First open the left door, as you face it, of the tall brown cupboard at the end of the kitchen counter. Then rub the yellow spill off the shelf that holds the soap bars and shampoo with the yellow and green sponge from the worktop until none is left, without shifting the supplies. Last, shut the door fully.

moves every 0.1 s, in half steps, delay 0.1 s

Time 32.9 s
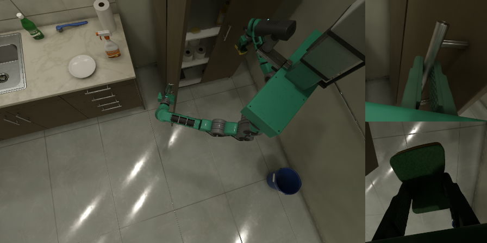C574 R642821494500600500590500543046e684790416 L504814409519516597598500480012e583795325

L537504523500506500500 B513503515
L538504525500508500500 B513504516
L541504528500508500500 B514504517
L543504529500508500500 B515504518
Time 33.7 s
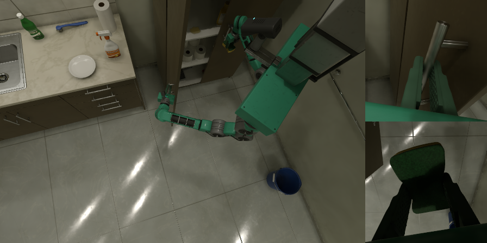C574 R616821498500600500585500552046e666790425 L504814409519516597598500481012e583796324

L545504531502510499500 B515504519
L545504529500508500500 B515504518
L545504530500508500500 B514504517
L541504528500508500500 B513504517
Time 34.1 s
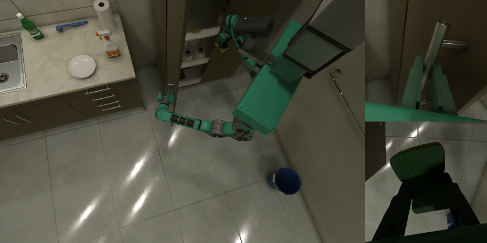C574 R603821499500600500582500557046e657790429 L504814409519516597598500480012e583797324

L538504528500508500500 B512504516
L535504525500506500500 B512503514
L531504523500506500500 B510503512
L527504521 B509502511
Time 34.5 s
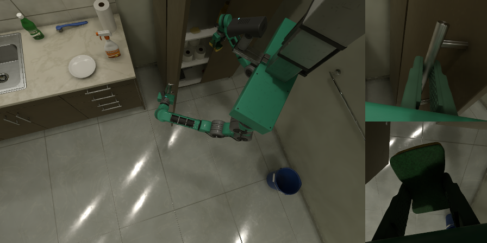C574 R592821499500600500580500561046e649790431 L504814409519516597598500480012e583797324

L523504519502504499500 B507502509
L516504516502504499500 B505501506
L512504514 B503501504
B502501502
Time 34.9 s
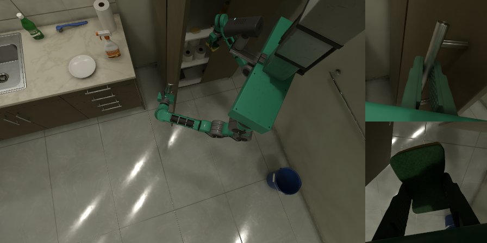C574 R587821499500600500578500562046e645790432 L504814409520516597598500480012e583797323

hold
hold
hold
R495502519500502500500 L501500502500500500500
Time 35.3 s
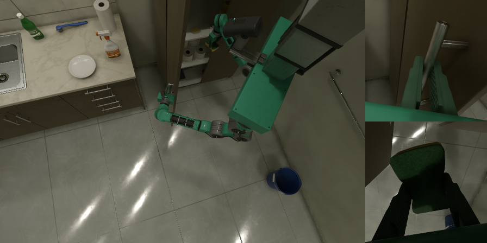C574 R587821499500600500578500562046e645790432 L504814409519516597598500480012e583797323

R486504540500506500500e478492526
R478508566500508500500e466490545 L499500503
R469512580500510500500e461488557
R466516593500512500500e452494569 Le498502501
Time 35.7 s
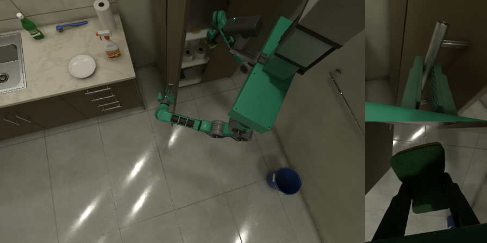C574 R583823510501600499581500558046e639788441 L504814409519516597598500480012e583797323

R463514601503514501500e450492577 Le498498501
R462516607503514501500
R461516610503514501500
R461514610503514501500
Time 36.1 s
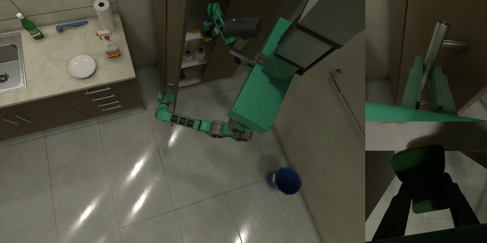C574 R575826531501600499586500550046e629785457 L504814409520516597598500480012e583797323

R463514604503514501500
R466516591501512502500
R471520574501510502500
R482530549
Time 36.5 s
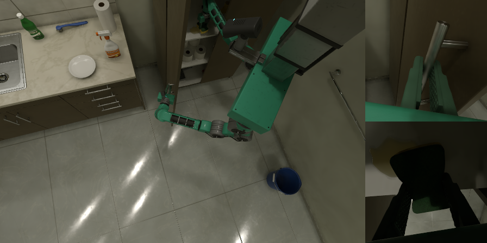C574 R569829549501600499590500543046e621778472 L504814409520516597598500480012e583797323

R490538527504504502500
R496542509
R497538502
R489522493
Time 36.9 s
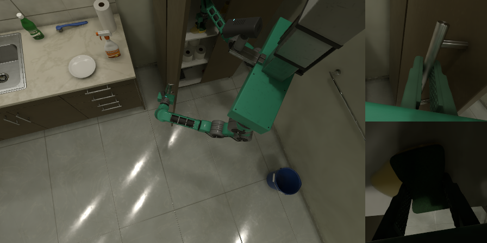C574 R567836552500600500591500541046e620779474 L504814409520516597598500480012e583797323

R473510481
R449508471
R427506468
R413506469
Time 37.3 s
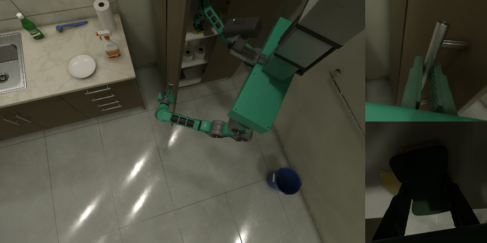C574 R559837548500600501591500541046e616778472 L504814409520516597598500480012e583797323

R413504473
R428504483
R451504495
R484504509
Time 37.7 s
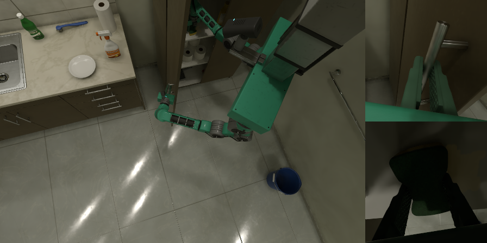C574 R545837545500600500591500541046e608772474 L504814409520516597598500480012e583797323

R515504519
R549504525
R574506529
R588506526
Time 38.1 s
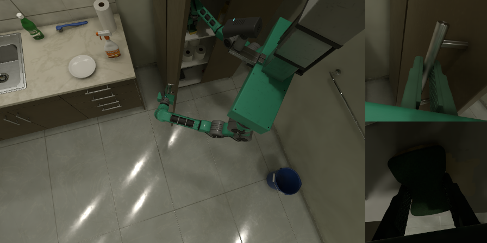C574 R552837550499600500591500541046e611773475 L504814409520516597598500480012e583797323

R588506521
R573506511
R552506503
R518506487
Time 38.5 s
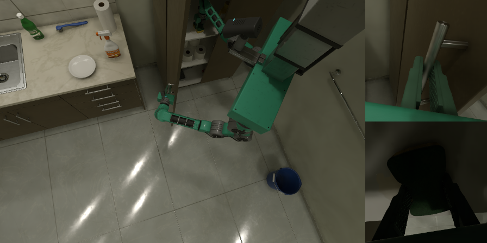C574 R566837552499600501591501541046e619779474 L504814409520516597598500480012e583797323

R488506479
R454506471
R431506468
R413504469e455466502
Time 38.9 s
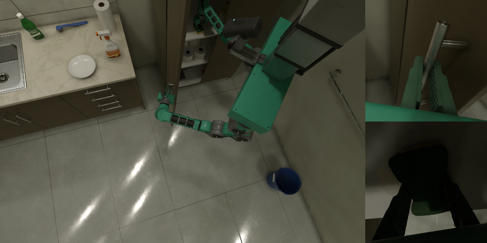C574 R559837548500600501591500541046e616779472 L504814409519516597598500480012e583797323

R413504473
R428504483
R451504495
R484504509
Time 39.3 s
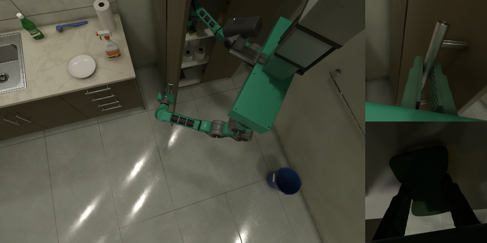C574 R545837545500600500591500541046e608771474 L504814409520516597598500480012e583796323

R515504519
R549504525
R575504531
R589506527
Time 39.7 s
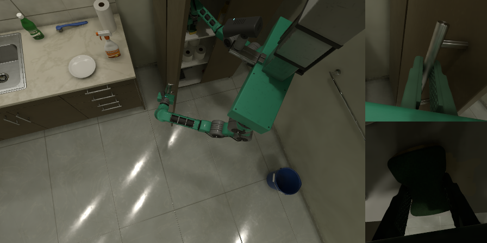C574 R552837549499600500591500541046e611773475 L504814409520516597598500480012e583796323

R591506522
R573506511
R555502503
R531484498
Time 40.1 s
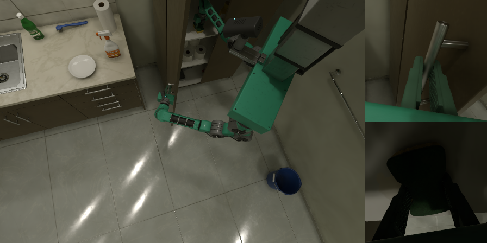C574 R566837552499600501591501541046e619779474 L504814409520516597598500480012e583796323

R518466495499498498500
R515452473499496498500
R521452444499492498500e521512456 Le500502500
R531466413499488498500
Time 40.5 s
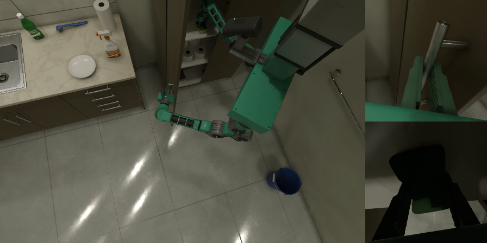C574 R569829547500600500590500544046e622780469 L504814409520516597598500480012e583796323

R538476398499486498500
R541484389499486498500
R540482388499486498500
R541482389499486498500
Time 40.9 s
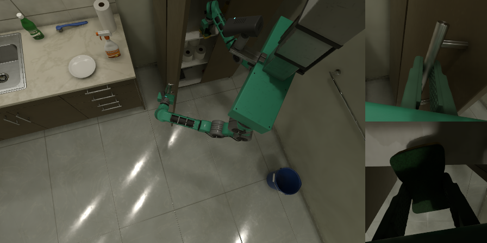C574 R577825526500600501585500552046e631788452 L504814409520516597598500480012e583797323

R540482392497486499500
R538484400497486499500
R533486412497488499500
R526490432497490499500
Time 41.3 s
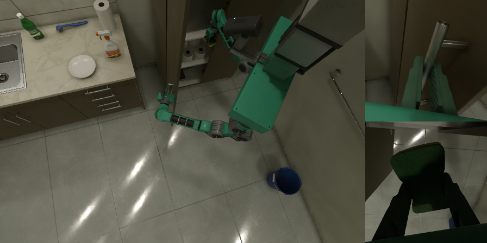C574 R584822506500600501580500560046e642790437 L504814409519516597598500480012e583797323

R519492452
R508496474499496498500
hold
hold
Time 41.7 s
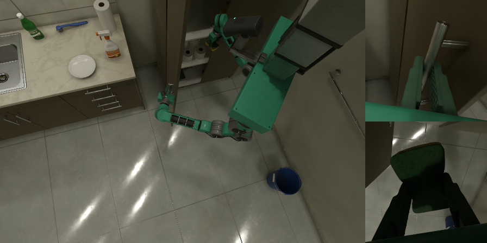C574 R587821499500600501578500562046e645790432 L504814409519516597598500480012e583797323

R501500502
hold
hold
hold
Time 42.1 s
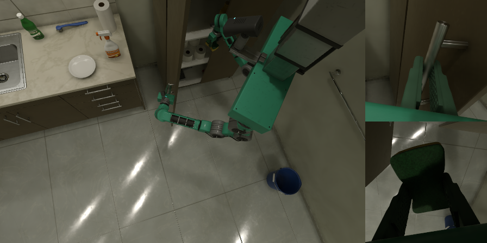C574 R587821499500600500578500562046e645790432 L504814409519516597598500480012e583797323

L498500501 B499500499
L492500498500498500500 B498499497
L488500495 B496499495
L483500491500496500500 B494498493
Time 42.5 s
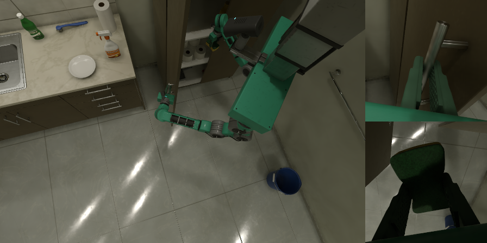C574 R589821499500600500579500561046e646790432 L504814409519516597598500480012e583796323

L480500489500496500500 B492498491
L476500486500496500500 B491498489
L469500483500494500500 B489497487
L465500481500494500500 B488497485
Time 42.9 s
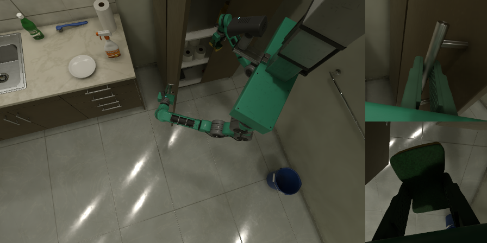C574 R597821499500600500581500559046e652790430 L504814409519516597598500480012e583796324

L464500480500494500500 B487497484
L462500477500492500500 B486496484
L457500475500492500500 B486496483
L458500473500492500500 B485496481
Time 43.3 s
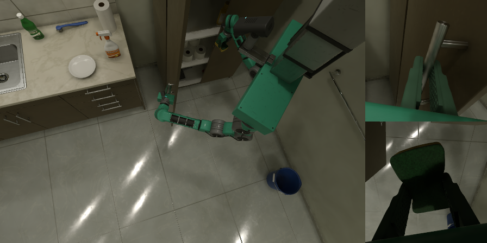C574 R609821499500600500584500555046e661790427 L504814409519516597598500480012e583796324

L455500473500492500500 B484496481
L456500473500492500500 B484496481
L457500472500490500500 B485496481
L457500473500490500500 B485496481
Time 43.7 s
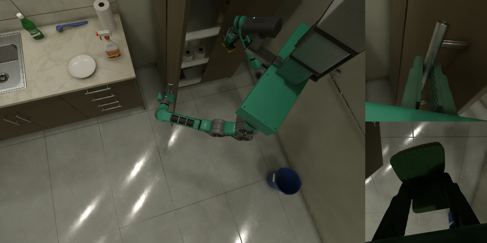C574 R623821498500600500587500550046e671790423 L504814409519515597598500480012e583795325

L456500473500492500500 B485496482
L457500476500492500500 B485496483
L458500475500492500500 B486496483
L464500476500492500500 B487497484
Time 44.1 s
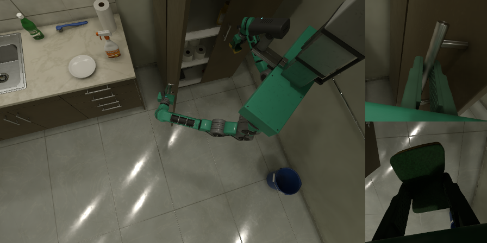C574 R637821496500600500589500545046e680790419 L504814409519515597598500481012e583795325

L467500478500494500500 B488497486
L470500481500494500500 B490497488
L474500483 B491498489
L478500485500496500500 B493498491
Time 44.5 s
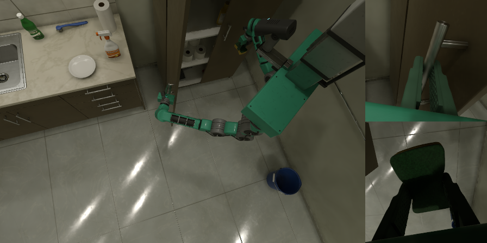C574 R646821494500600500591500542046e687790415 L504814409519515597598500481012e583794325

L483500488 B494498493
L489500491499498501500 B496499496
L493500493 B498500497
hold
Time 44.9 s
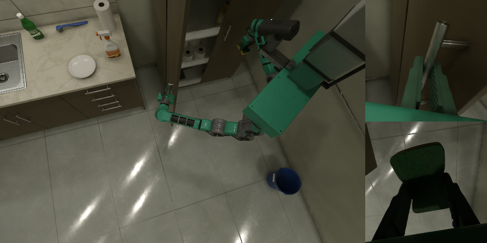C574 R650821493500600500592500540046e689790414 L504814409519515597598500481012e583794325

hold
hold
hold
L520500500500500500500
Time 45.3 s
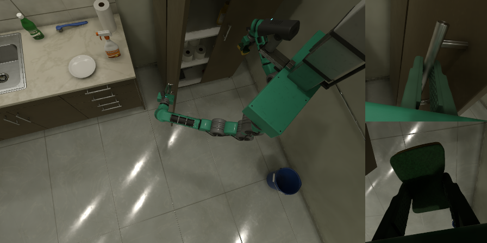C574 R650821493500600500592500540046e689790414 L504814409519515597598500480012e583794325

L542500503
L573500509500500500500
L592500514
L606500522500500500500
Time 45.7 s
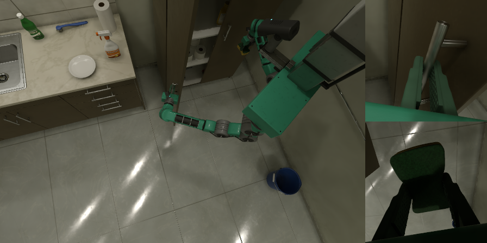C574 R650821493500600500592500540046e689790414 L516814410518516597598500481012e595796323

L610500529
L613500538
L610500544
L606500551500500500500
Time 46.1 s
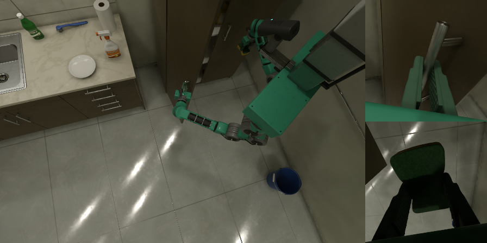C574 R650821493500600500592500540046e689790414 L538814417518516597598500482012e613797317

L604500558
L601500563
L595500569503500500500
L590500574
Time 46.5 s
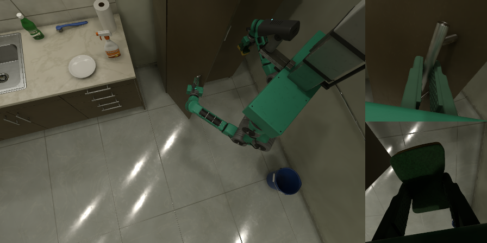C574 R650821493500600500592500540046e689790414 L558814429517516597599500483012e622796310

L586500579500500500500
L581500586
L576500588500500500500
L568500593
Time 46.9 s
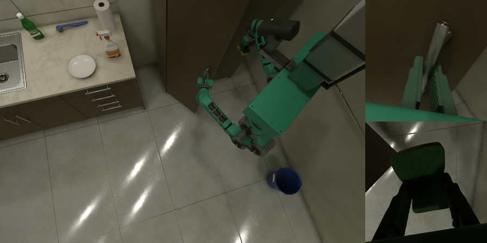C574 R650821493500600500592500540046e689790414 L575814445516516597599500484012e620796307

L564500597500498500500
L557500601
L550500605
L544500608
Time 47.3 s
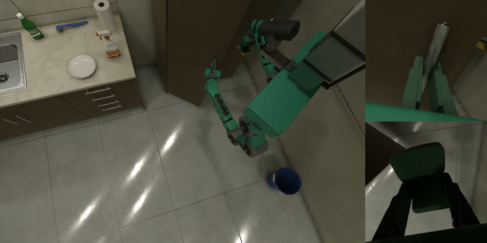C574 R650821493500600500592500540046e689790414 L589814465515516598599500484012e613797315

L537500609500498500500
L529500612
L524500613
L516500616
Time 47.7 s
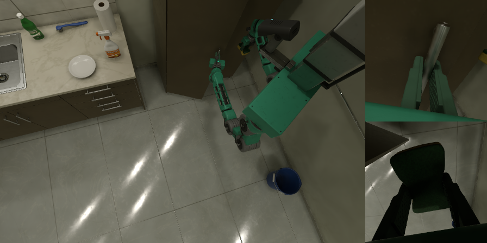C574 R650821493500600500592499540046e689790414 L597814487515515598599500485012e609796333

L509500615500498500500
L500500612
L495500609
L489500597
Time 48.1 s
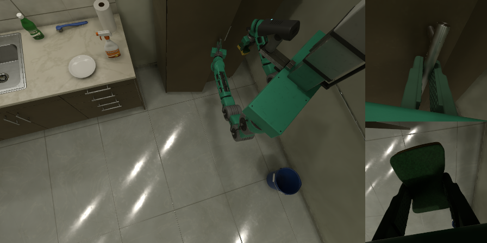C574 R650821493500600500592499540046e689790413 L599814510514515598599500486011e606791356

L485500582500498500500
L482500562
L483500548
L483500537
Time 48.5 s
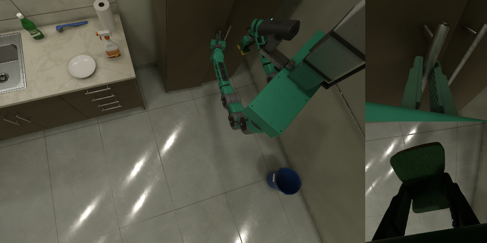C574 R650820494500600500592499540046e689790414 L598814526514515598599500486012e604786371

L484500530
L486500514
hold
L490500496
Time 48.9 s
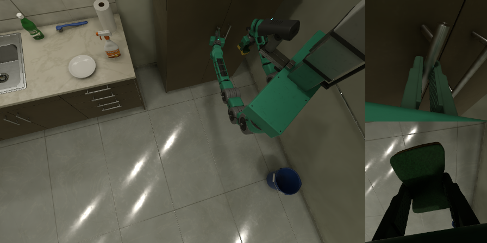C574 R650821493500600500592500540046e689790414 L598814530514515598599500486012e603784376

hold
hold
L490500498499498501518
hold
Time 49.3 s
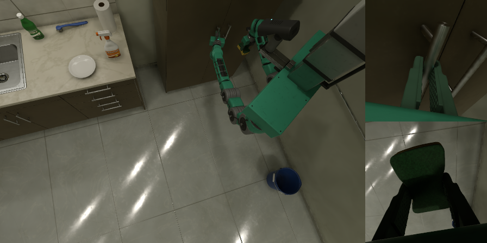C574 R650821493500600500592500540046e689790414 L598814530513515598599500487012e603784376

hold
hold
hold
hold
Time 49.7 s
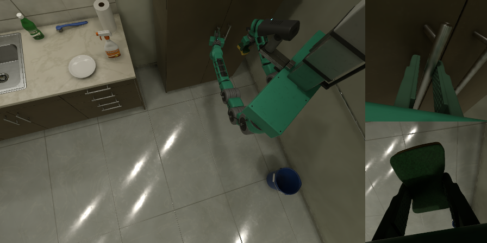C574 R650821493500600500592500540046e689790414 L596814529513516598599500487029e603784376

hold
hold
L497498489
L495494472
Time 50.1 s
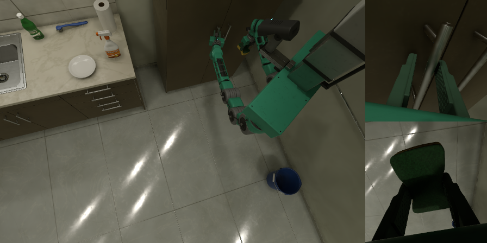C574 R650821493500600500592500540046e689790414 L596813529513516598599501487030e603784376

L493494448501500499530
L491490425
L490486407
L488482397500500500500
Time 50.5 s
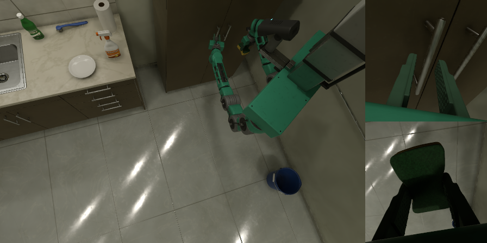C574 R650821493500600500592500540046e689790414 L594812515512515598599500487032e604789361

L487482398
L487482407
L491486425
L493490445
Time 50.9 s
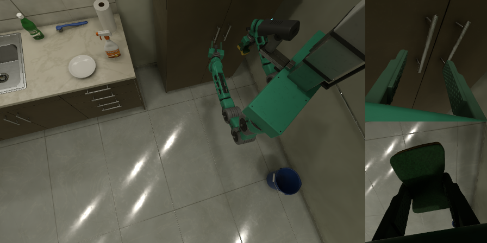C574 R650821493500600500592500540046e689790414 L592809496512516598599500488060e606792343

L498492466
hold
hold
hold
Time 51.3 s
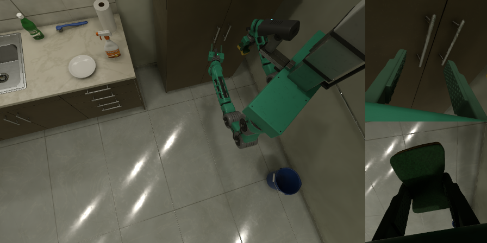C574 R650821493500600500592500540046e689790414 L591808492512515598599500487060e607792338

L500500500
hold
B504505506
B511513517
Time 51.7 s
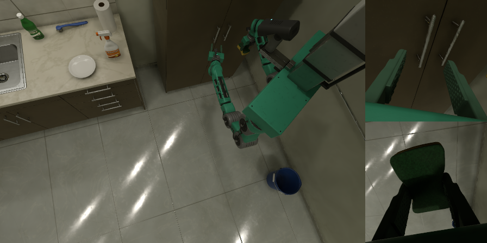C574 R649821493500600500591500541046e688790414 L591808492512515598599500488060e606792338

B518523530
B524532542
B530540551
B534545558
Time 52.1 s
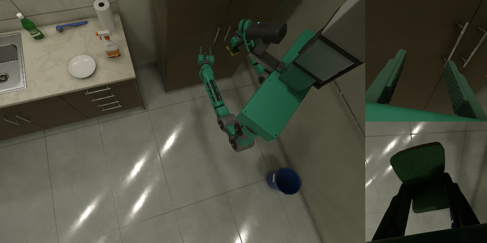C574 R617821489500600500586500551046e665790415 L559808480500515599600500500060e593792330

B536550563
B538552567
B538553567
B537551565
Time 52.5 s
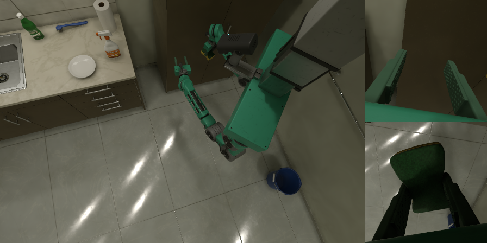C574 R564821473500600500574500567046e627790410 L509808453481515597598500520060e573792313

B534547560
B531542554
B527536546
B521527536
